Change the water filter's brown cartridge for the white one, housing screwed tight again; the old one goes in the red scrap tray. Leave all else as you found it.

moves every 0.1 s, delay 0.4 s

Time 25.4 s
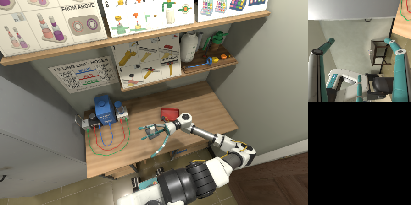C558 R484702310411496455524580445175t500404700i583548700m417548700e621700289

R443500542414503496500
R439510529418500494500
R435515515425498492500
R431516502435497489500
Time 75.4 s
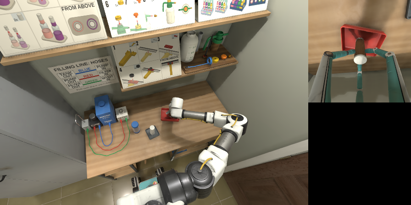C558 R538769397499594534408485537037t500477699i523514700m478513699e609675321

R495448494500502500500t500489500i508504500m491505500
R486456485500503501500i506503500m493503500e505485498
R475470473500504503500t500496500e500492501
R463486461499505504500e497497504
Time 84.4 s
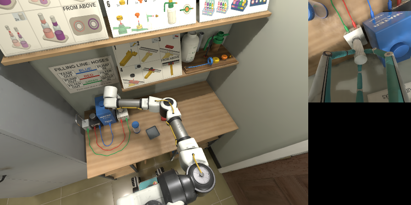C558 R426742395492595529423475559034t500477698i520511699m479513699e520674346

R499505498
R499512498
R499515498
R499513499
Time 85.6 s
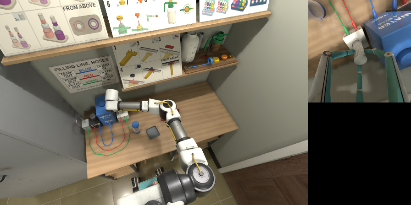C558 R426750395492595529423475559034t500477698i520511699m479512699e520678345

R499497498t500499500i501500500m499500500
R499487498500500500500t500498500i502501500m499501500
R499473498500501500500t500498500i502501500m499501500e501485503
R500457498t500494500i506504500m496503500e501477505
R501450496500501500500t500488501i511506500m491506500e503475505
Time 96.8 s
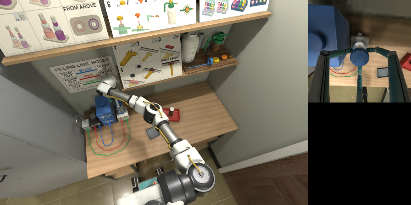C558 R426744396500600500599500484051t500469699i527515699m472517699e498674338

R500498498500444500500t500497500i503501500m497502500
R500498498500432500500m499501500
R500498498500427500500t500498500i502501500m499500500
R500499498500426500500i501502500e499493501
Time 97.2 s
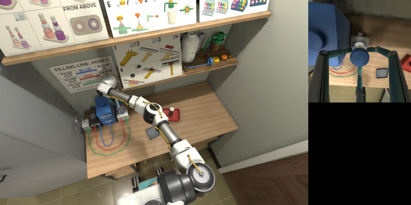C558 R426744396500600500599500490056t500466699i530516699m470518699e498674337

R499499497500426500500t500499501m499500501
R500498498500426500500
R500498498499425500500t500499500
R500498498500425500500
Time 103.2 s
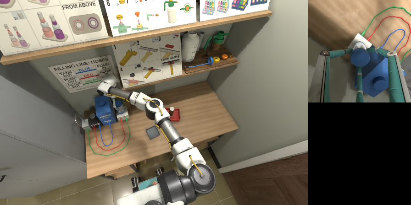C558 R427743396500600500410500457050t500470699i527516699m472517699e500666340

R499498498500574500500
R499497498500575500500
R499497499500575500500e494501497
R499497499500575500500
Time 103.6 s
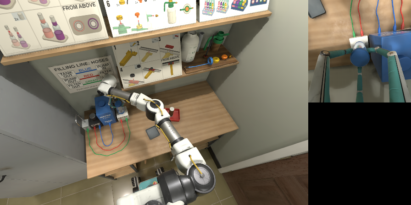C558 R426744395500600500407500536050t500470699i527516699m472516699e500668339

R500497499500574500500
R500497499500574500500
R500497499500574500500e495502497
R500497499500575500500
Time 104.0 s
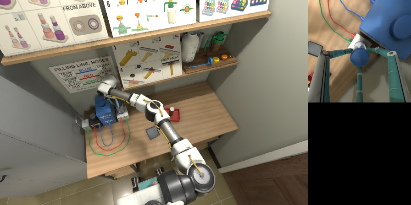C558 R426744395500600500463500593050t500470699i527516699m472516699e500670339

R501497498500575500500
R501497498500575500500
R501497498500574500500e496502498
R501497498500570500500
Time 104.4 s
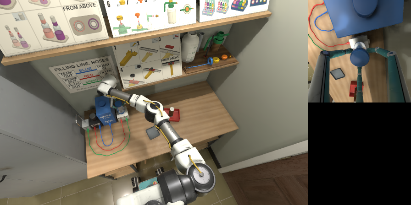C558 R426745396500600500543500590050t500470699i527516699m472516699e500672339

R501497498500551500500
R501497498500530500500
hold
hold
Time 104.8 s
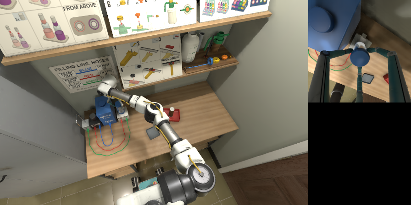C558 R427745396500600500598500520050t500470699i527516699m472516699e500673338

hold
hold
R501497497500499500500t500516496i478489494m521488494
R501497497500498500500t500501500i500500501m500500501
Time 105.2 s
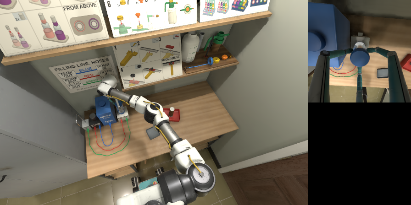C558 R427745396500600500599500485050t500470699i527516699m472516699e499674338

R501497497501497500500t500499500i501500500m499500500
R501497497501492500500t500499500i501501500m499501500
R500498497500473500500t500499499i501501499m499501499
R500498498500452500500t500499500i502501500m498502500
R500499497500436500500t500496500i504502500m497502500e497494501
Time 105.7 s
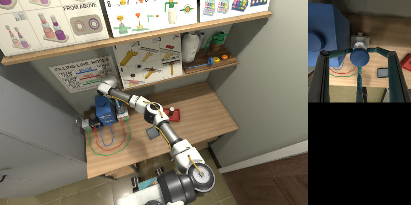C558 R427745396500600500599500485052t500469699i528516699m471516699e499674338

R500499497500429500500t500496501
R500499498500427500500
R500499498500426500500
R500499498500426500500e496493501
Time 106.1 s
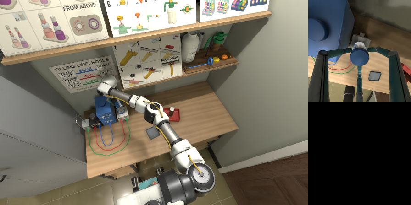C558 R427744396500600500600500508057t500465699i530518699m469518699e499673338

R500499498500425500500
R500499498500425500500
R500499498500425500500
R500499498500426500500
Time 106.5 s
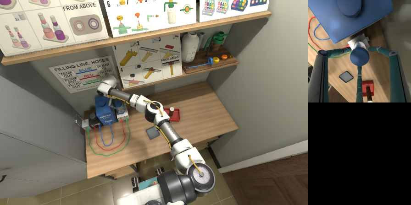C558 R427744396500600500556500583064t500461700i533519699m467519699e500672339

R500498498500426500500e497493500
R500498498500426500500
R500498498500425500500
R500499498500425499500
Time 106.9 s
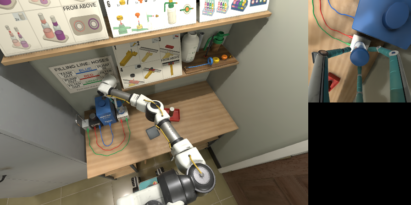C558 R426744396500600500476500597064t500461700i533519699m467519699e501670339

R499499498500425499500
R499499498500425500500e495495498
R500499498500426500500
R501498498500426500500
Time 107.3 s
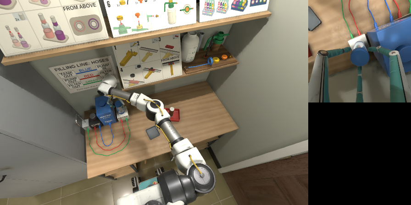C558 R427744396500600500413500549064t500461700i533519699m467519699e501669340

R500499498500426500500
R500499498500425500500
R499499498500425500500e496496497
R500499498500425500500
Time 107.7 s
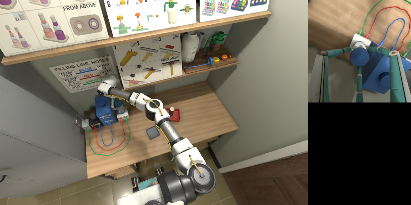C558 R427744396500600500405500469064t500461700i533519699m467519699e500668340

R500498498501426500500
R500499497500426500500
R500498498500425500500
R500499498500425500500e497497498
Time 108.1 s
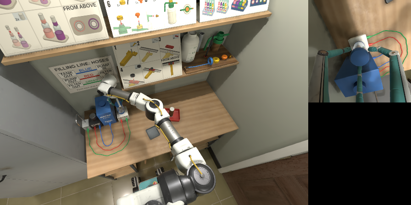C558 R426744396500600499459499409064t500461700i533519699m467519699e500667340

R500499498500429500500
R500499498501449500500
R500498498500471500500
R500498498500488500500
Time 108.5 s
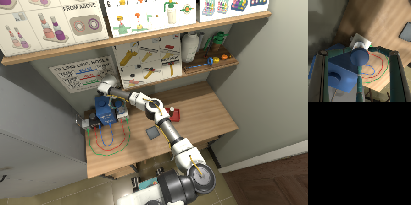C558 R426744396500600500529500404064t500461700i533519699m467519699e500667340

hold
hold
R500499498
hold
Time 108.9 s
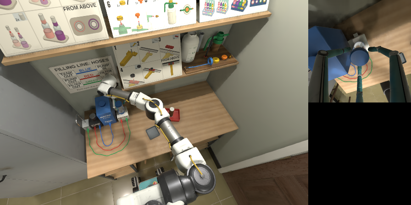C558 R427744396500600500581500441064t500461700i533519699m467519699e500666340

Rt500505500i496497500m504498500
R500499498500501500500
Rt500505500i496497500m504498500
R500499498500502500500t500505500i495498500m504497500
R500499497500503500500t500501500i499500500m504497500
R500499497501505500500t500507498i491495498m509495498
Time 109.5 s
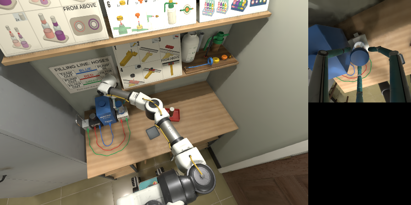C558 R426744396500600500582500443062t500462700i532519699m467519699e500666340

R500499498501517500500t500523493i471483490m528484490
R500499498500538500500t500538486i453474479m544474480
R500499498500557500500t500539486i451473477m546473478e495499498
R500498498500568500500t500537487i452474478m545473479
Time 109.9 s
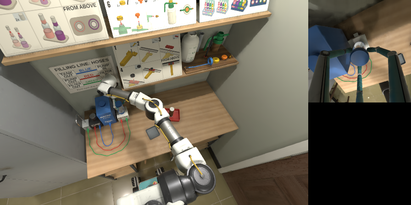C558 R426744396500600500581500441054t500467700i529517700m471517700e500666340

R501498497500572500500t500536488
R501498497500574500500t500535488i453475479m544473480
R500498497500575500500m543473480
R500498497500575500500
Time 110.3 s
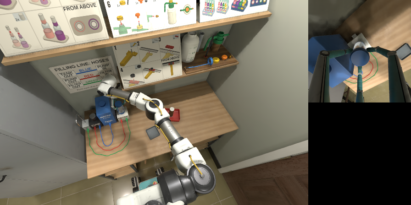C558 R427745396500600500558500418050t500470698i528515699m473517699e500666340

R500498497501574500500e496502499
R500498497501574500500t500534489i454475480m543474481
R499498497500574500500
R499498497500575500500e495502497
